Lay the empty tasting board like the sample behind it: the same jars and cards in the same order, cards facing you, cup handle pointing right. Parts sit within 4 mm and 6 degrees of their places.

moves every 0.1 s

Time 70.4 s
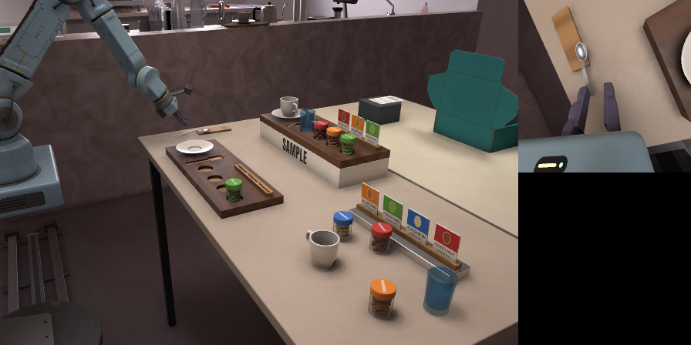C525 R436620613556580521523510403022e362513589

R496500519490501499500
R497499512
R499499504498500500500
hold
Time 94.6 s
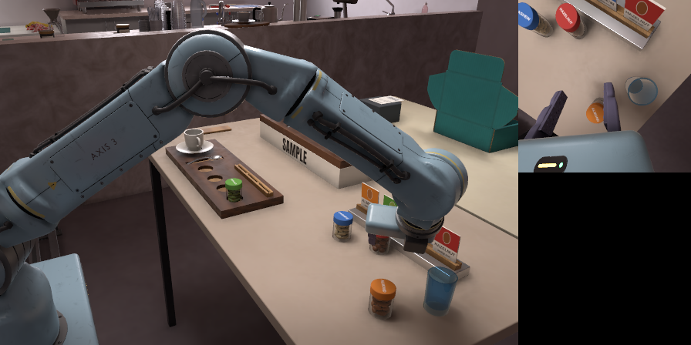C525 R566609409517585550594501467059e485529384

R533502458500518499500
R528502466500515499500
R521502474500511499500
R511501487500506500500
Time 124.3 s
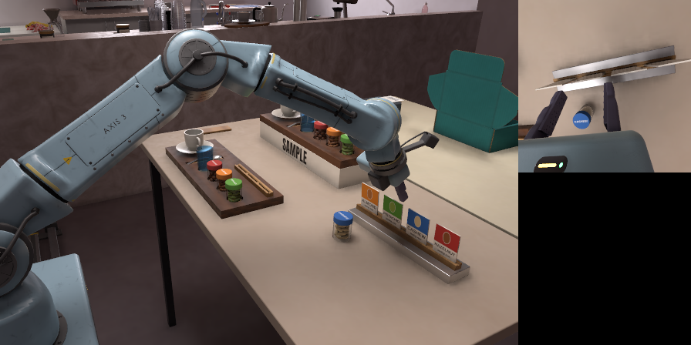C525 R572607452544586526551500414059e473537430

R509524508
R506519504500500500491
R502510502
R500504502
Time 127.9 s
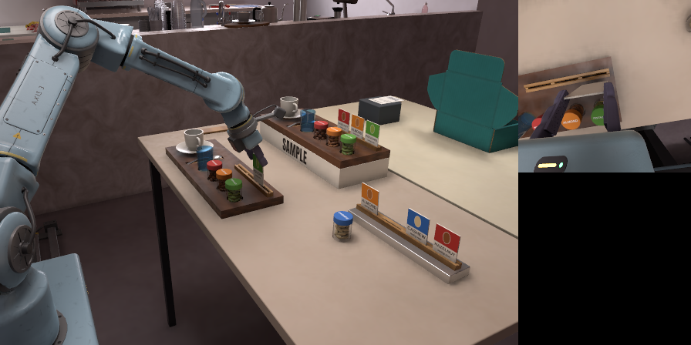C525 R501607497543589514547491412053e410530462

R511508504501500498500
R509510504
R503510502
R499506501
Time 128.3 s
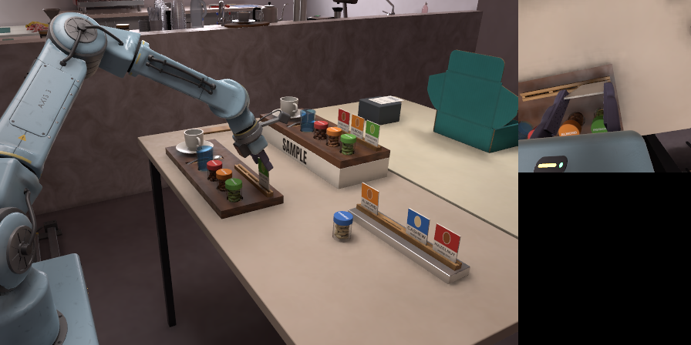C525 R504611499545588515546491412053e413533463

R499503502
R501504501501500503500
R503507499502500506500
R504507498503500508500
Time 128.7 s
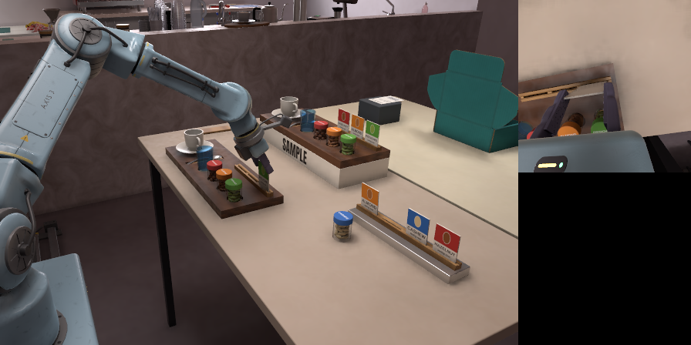C525 R505614499541590516547494412053e416533463

R504505498502500508500
R503502499501500505500
hold
hold
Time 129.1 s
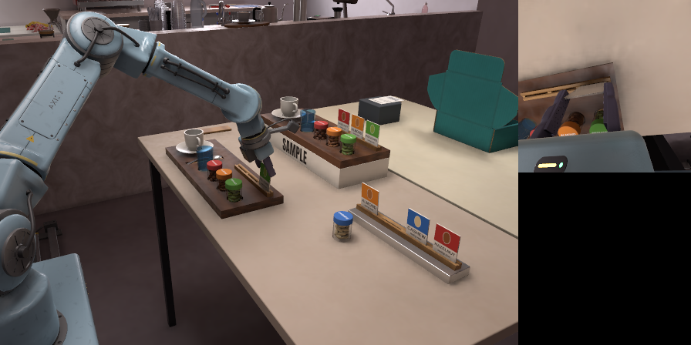C525 R506615498534592518547500412053e421533462

R500500500500500500510
R500500500500500500504
hold
hold
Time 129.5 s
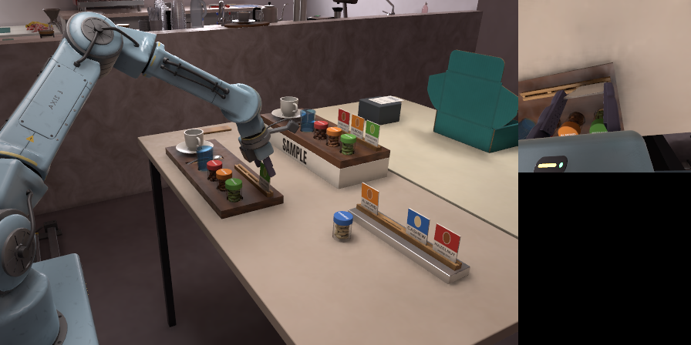C525 R506615498534592518547499412057e421533462

R501498500
R502489500
R505480499
R516481492501500499500
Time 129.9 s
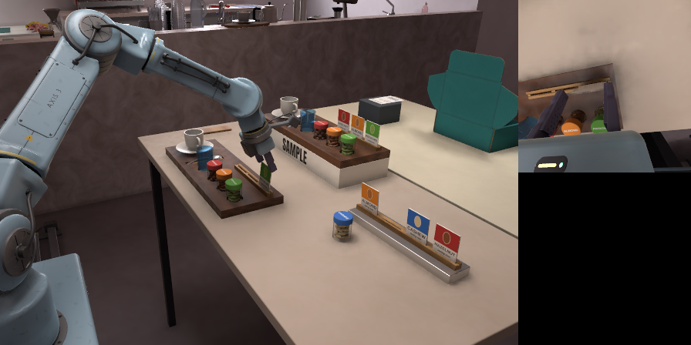C525 R507610498534592518547499412057e420531461

R529488484501499498500
R540494477502499498500
R545498474502499498500
R549499472502499497500
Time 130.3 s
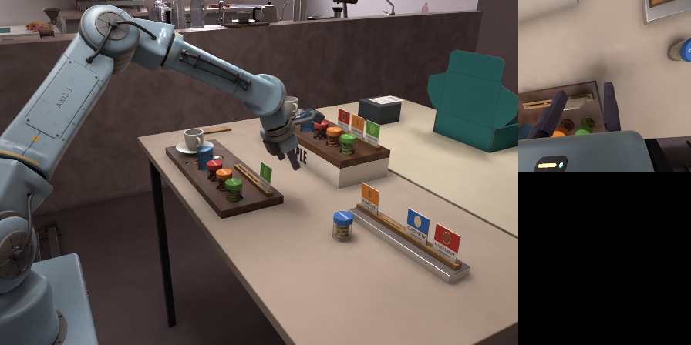C525 R523607489537591520548500412057e433530456

R548500472502499497500
R546500472502499498500
R547500472502499497500
R547499472502499497500
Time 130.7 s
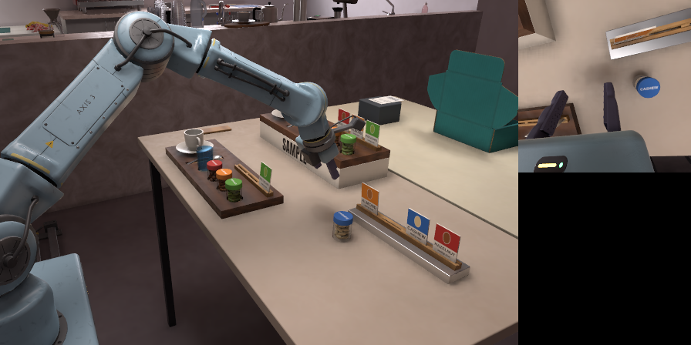C525 R541607478539589523549500413057e449532449

R546499473502499497500
R539500477501499498500
R528500484501499498500
R514500492
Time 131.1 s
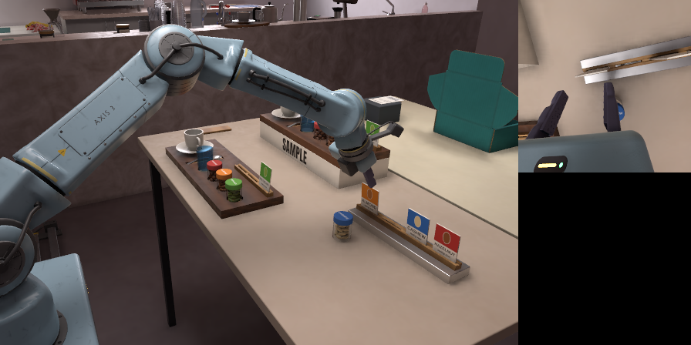C525 R560606467543587526551500414057e463536442

hold
R500499500
hold
hold
hold
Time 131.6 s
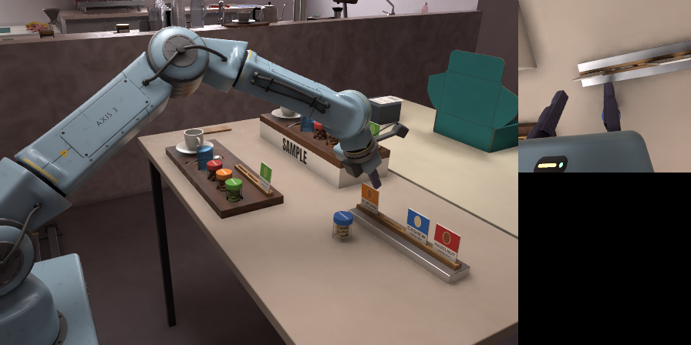C525 R562606466543586526551500414057e464537441

R506509504
R512517508
R511522507
R506517504500500500493
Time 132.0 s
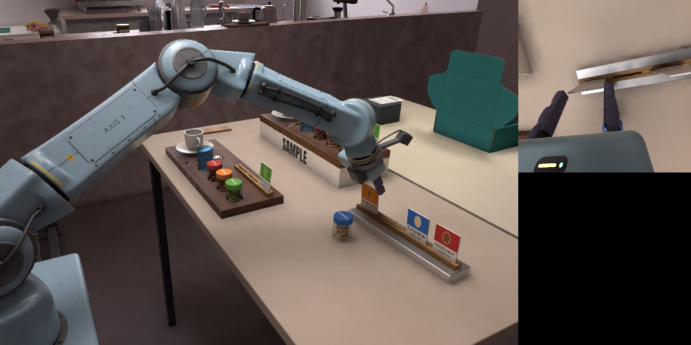C525 R565612469543587526551500414057e467543442

R502510502
R500504502
hold
hold
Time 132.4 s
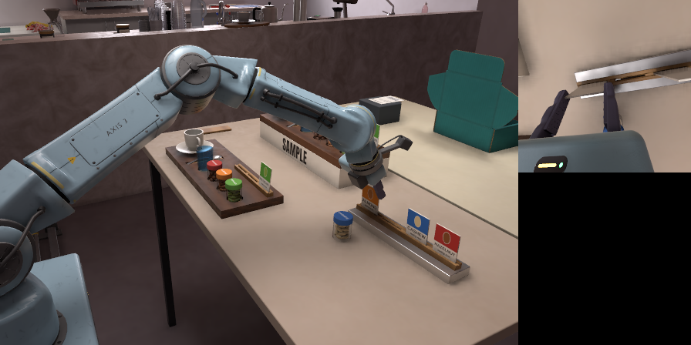C525 R566614469543586526551500414053e468544442

R500502500500500500496
hold
hold
R500492500
R498483501
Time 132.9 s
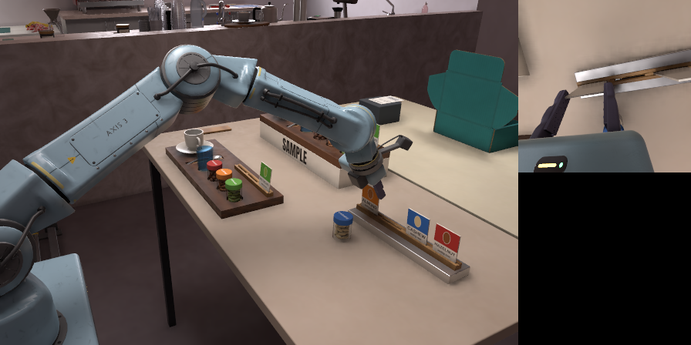C525 R566614469543586526551500414053e468544442

R486479508
R474484515499500500500
R463486521498501500500
R458487524497501501500
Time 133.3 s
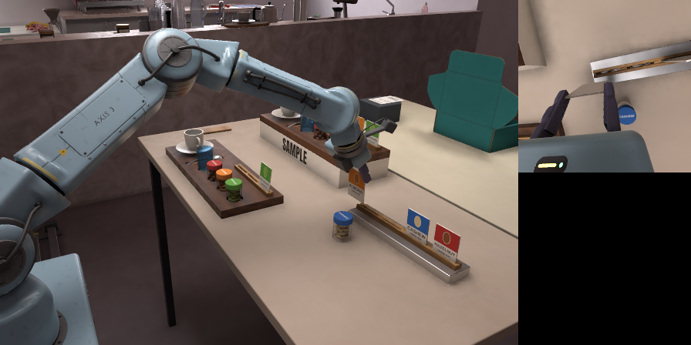C525 R556606475543587525551499414053e458537446

R455487526497501501500
R455487526
R455488525498501500500
R456488525498501500500
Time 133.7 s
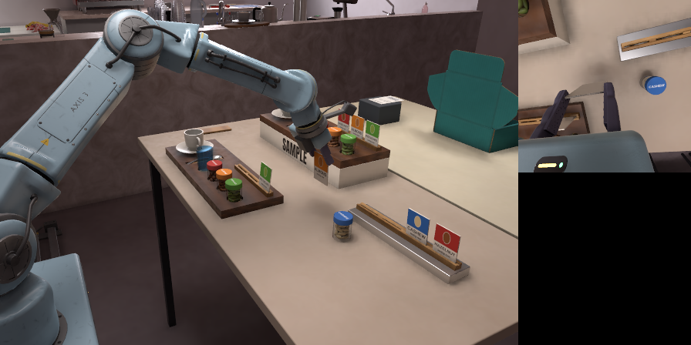C525 R536600486543588521550497413053e440531453

R456488526498501501500
R456487525497501501500
R456488525
R455489527498501500500
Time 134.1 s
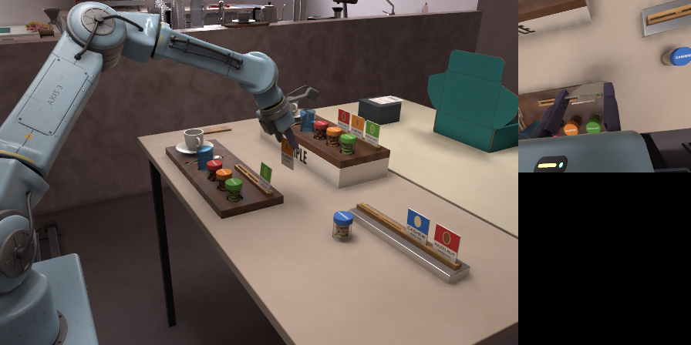C525 R516595497543589518549495413053e422528458

R455493526498501500500
R455501526498501501500e461511512
R462516522498501501500e466521517
R472530517498501500500e472529520
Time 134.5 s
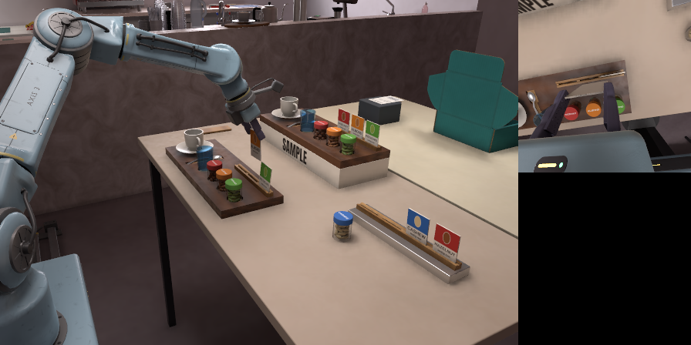C525 R498596508542589515547493412053e406533463

R483533510e482527517
R493528504
R498516500
R500505500
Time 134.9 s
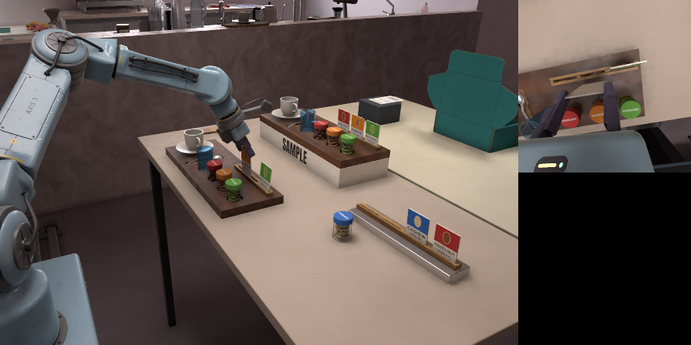C525 R493607511542589514547492412053e401541468

hold
hold
R507503505500500499500
R512506508501500498500
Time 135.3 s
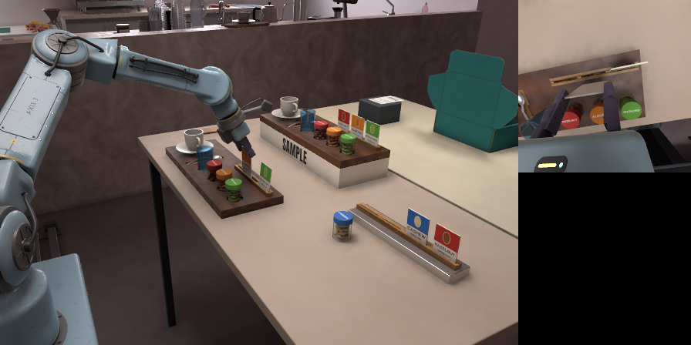C525 R494608511543589514547491412053e402542469

R510510506
R504510502
R500507502
R499503502
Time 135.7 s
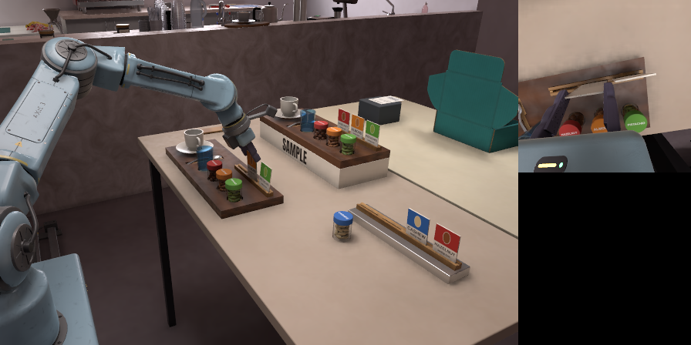C525 R497612513544589515547492412053e404545470

R500503501502500502500
R502506499503500506500
R504508499503500508500
R504506499502500508500
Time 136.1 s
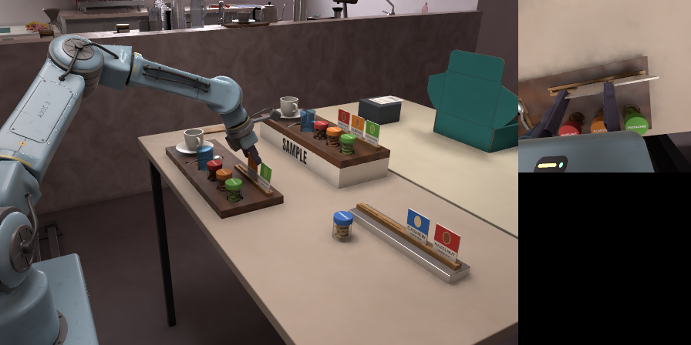C525 R498614513538591517547497412053e409544470

R502503500501500505500
hold
hold
R500501500500500500510
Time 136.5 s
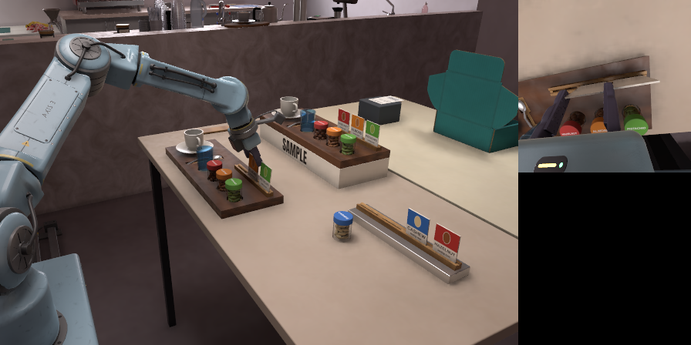C525 R498614513534592518547500412053e412543469

R500501500500500500504
hold
hold
R500498500
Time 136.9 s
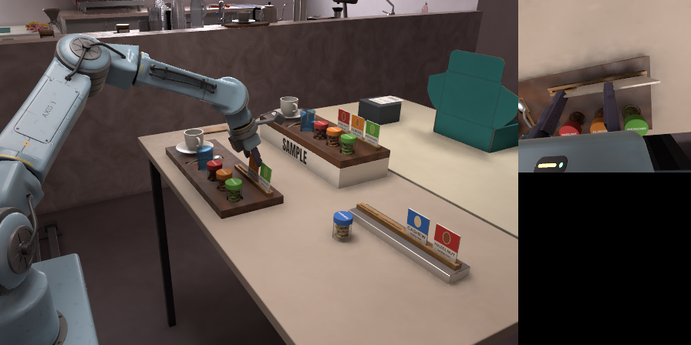C525 R498614513534592518547500412057e412543469

R502489501
R505480499
R516481487
R526488475501499499500
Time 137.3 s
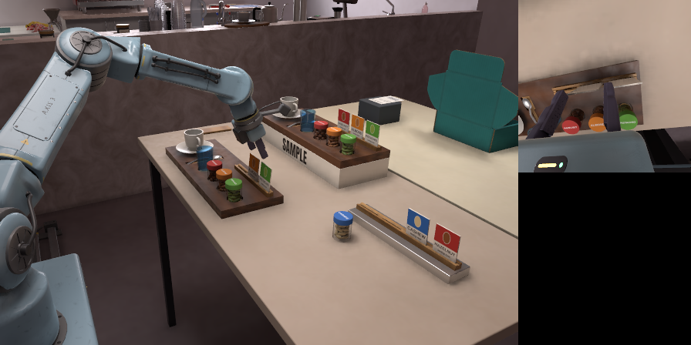C525 R503608509534592518547500412057e413540467

R535495465
R537499461501500499500
R539500460501500499500
R539500459501499499500
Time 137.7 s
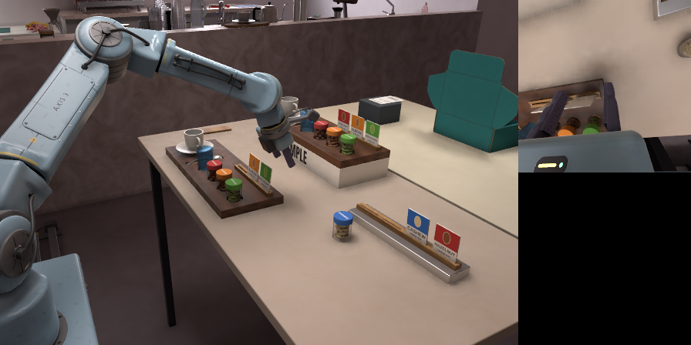C525 R517607495535591520548500412057e426535462

R540499459501499498500
R540500459
R539500460501500499500
R539499460501500498500
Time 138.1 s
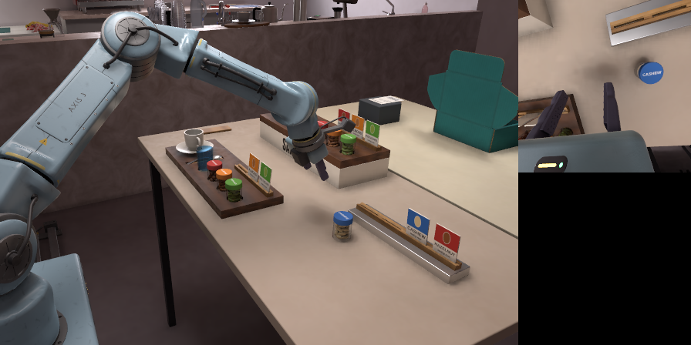C525 R537607475537590522549501413057e441532454

R539500460501499498500
R539500460
R540500459501499499500
R539500460501499498500
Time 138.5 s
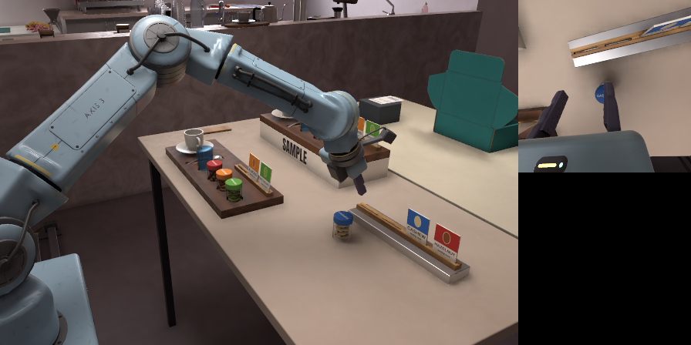C525 R554607457539589523550501413057e456533444

R539500460
R539500460501500499500
R540499459501500498500
R539500459501499498500
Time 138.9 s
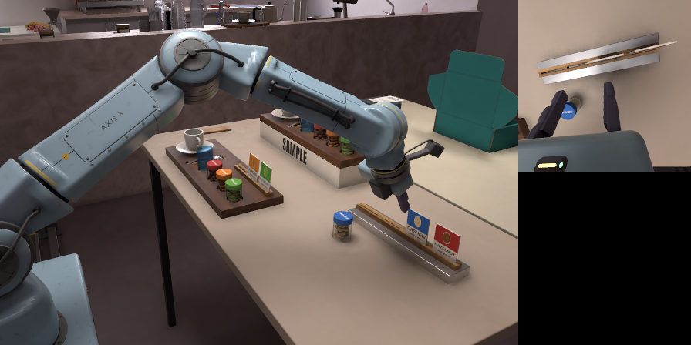C525 R572606439541588524550500414057e471537432

R539500460501499498500
R538500461
R532499468501500499500
R524500475
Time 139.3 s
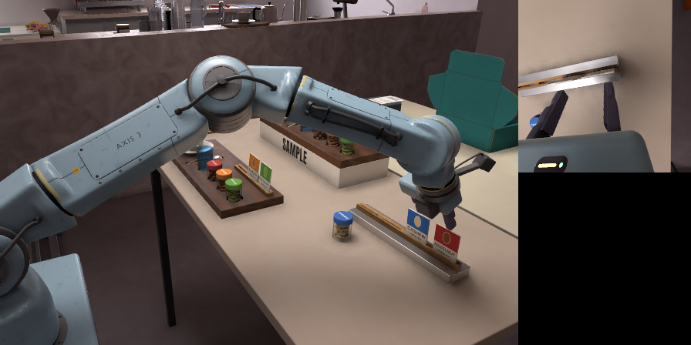C525 R587606424542587525551501414057e485545419

R513500486
hold
hold
R500500501500500499500
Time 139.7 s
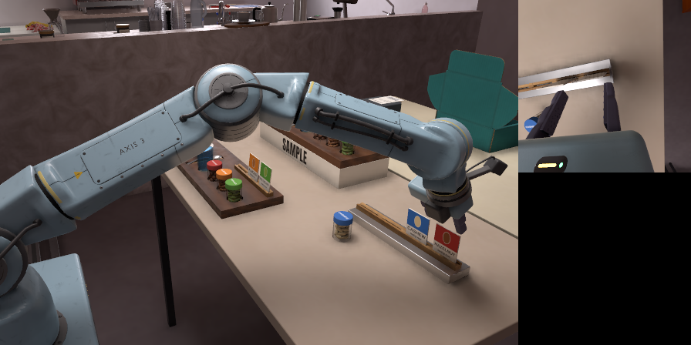C525 R589606422543587526551500414057e487547416

R500500500
hold
R501501501
R505509504
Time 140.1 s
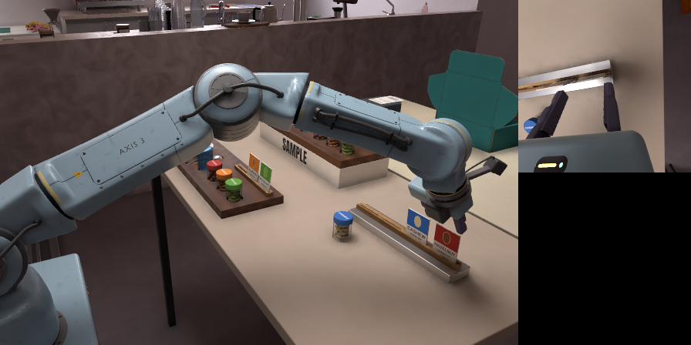C525 R589607422543586526551500414057e487547416

R510517506
R509520505
R505518503501500500493
R502510502
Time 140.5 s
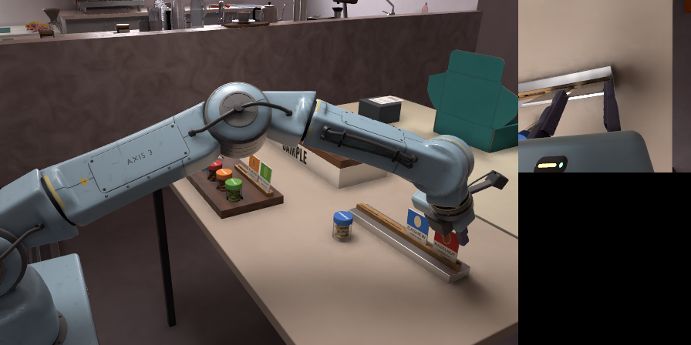C525 R592615424543586526551501414054e491554415

hold
R500501500
hold
R500501500499500500496
hold
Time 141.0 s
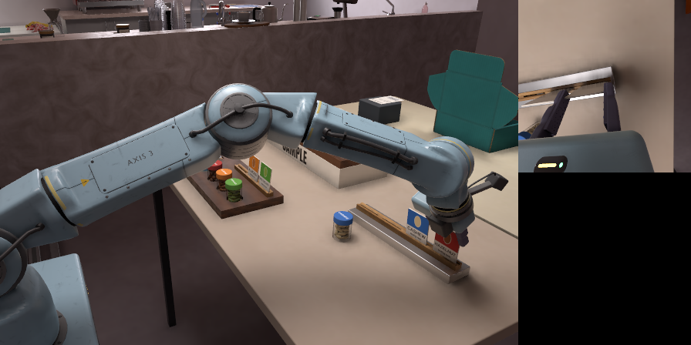C525 R592615424543586526551501414053e491555415

hold
hold
R500491500
R500479500
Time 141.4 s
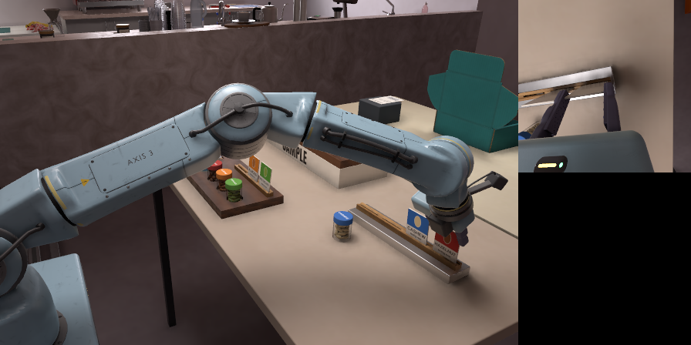C525 R592614424543587526551500414053e491554415

R499465501e496489500
R497459503
R489458511
R480461519
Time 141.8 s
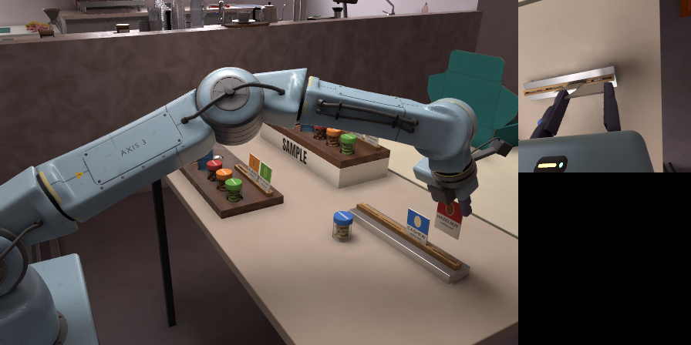C525 R590597426543586526551500414053e487547416

R470477529499500500500
R463492536
R459499539498501500500
R459500538
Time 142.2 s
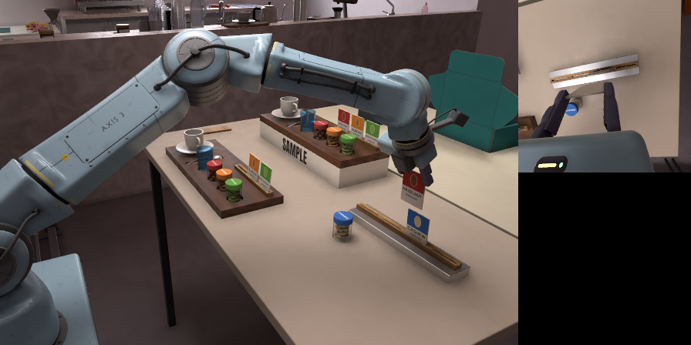C525 R575591440544587524551499414053e472535429

R460500538
R461500537499500501500
R460500538498500501500
R460499538498501500500e462494527
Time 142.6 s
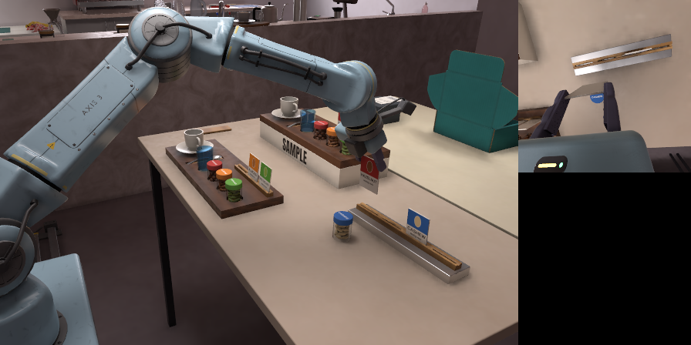C525 R558591457543587523550498414053e456529440

R460500538
R461500538
R461499538499501500500
R461499538
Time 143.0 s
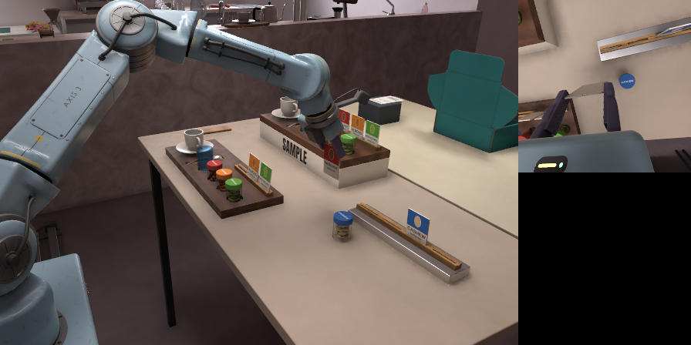C525 R540591473544587521549497413053e440527450

R460500538498500500500
R461500537
R460500538499501500500
R460500538499501500500
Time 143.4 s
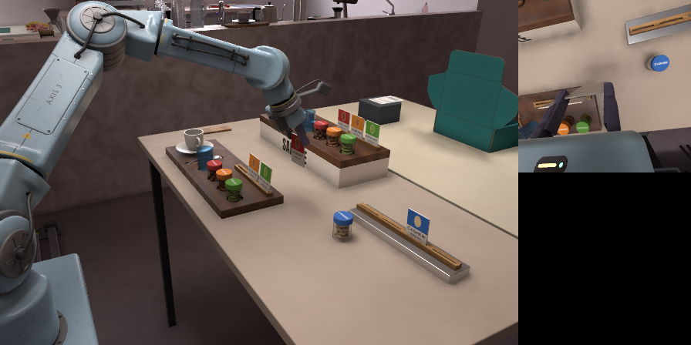C525 R522591490544588519548495413053e424528458

R461500538499500500500
R460500538499500500500
R460500538499501500500
R460500539
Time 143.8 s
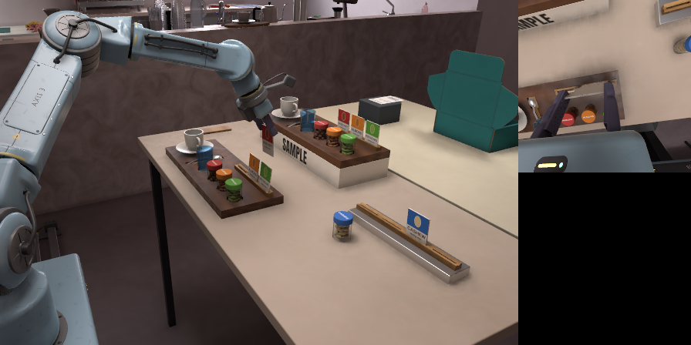C525 R505590507544588517548493412053e410533464

R461501538499500500500
R463504535498500500500e475523514
R469520529e477531516
R478535522e483532515
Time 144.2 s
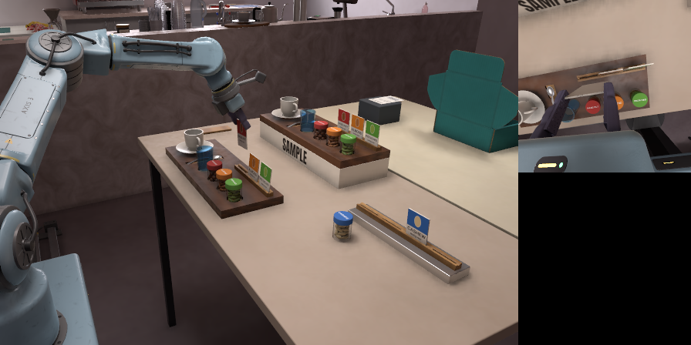C525 R490592520544588516547492412053e399543469

R489537512e491525511
R495531505e496516507
R498518501
hold
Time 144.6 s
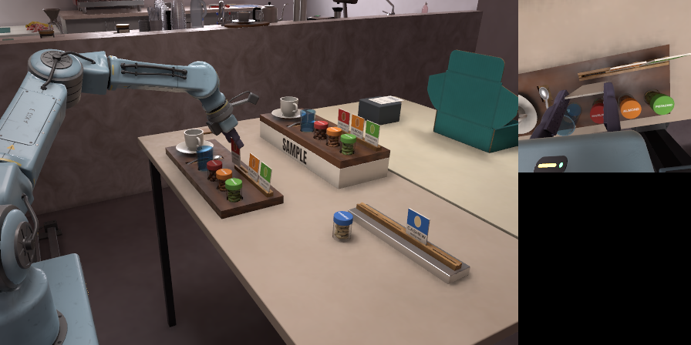C525 R485607525544588515547492412053e396551473

hold
hold
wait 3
R500499500
hold
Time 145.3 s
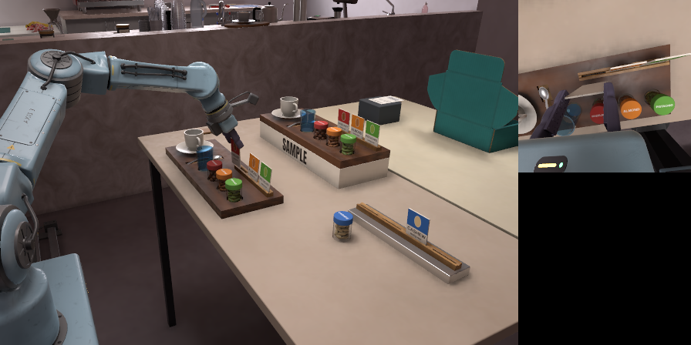C525 R485607525544588516547492412053e396551473

hold
hold
R507504504500501499500
R513508508
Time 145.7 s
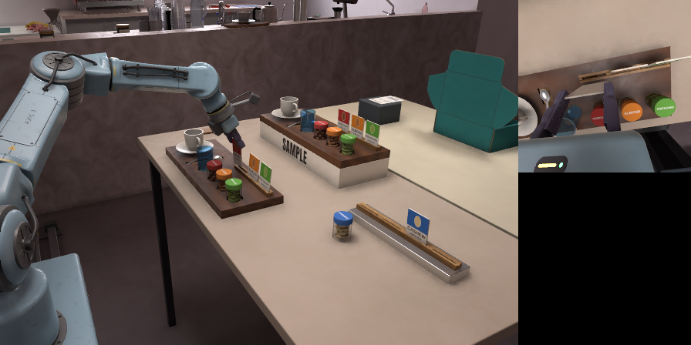C525 R487608526545588515547491412053e397552473

R511511506500501499500
R504510502
R499507502
R499504503501500501500
